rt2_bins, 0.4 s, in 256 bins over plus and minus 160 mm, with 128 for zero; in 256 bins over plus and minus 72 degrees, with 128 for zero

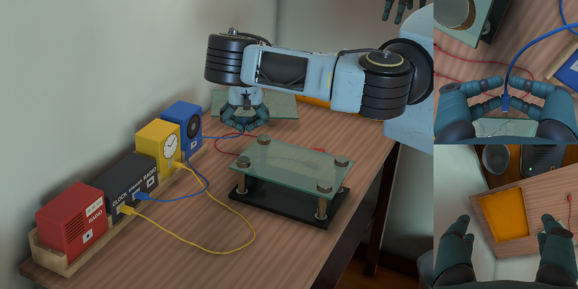R 363 -393 1078, 0 0 -100, 0 100 0, 112, tips 19 -66 131, 19 66 131, -19 66 131, -19 -66 131. L 499 87 848, -2 0 -100, 71 70 -1, 5, tips 19 11 109, 19 -11 109, -19 -12 110, -19 12 110. Base. Camera -352 1058 1599, 60 -61 -52, -71 -70 1

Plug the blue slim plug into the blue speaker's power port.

0 128 128 128 128 128 128 0 128 128 128 128 128 128 128 128 128 128 128 128 132 164 126 128 128 185 243 128 128 128 128 128 128 128 129 128 128 128 128 128 128 128
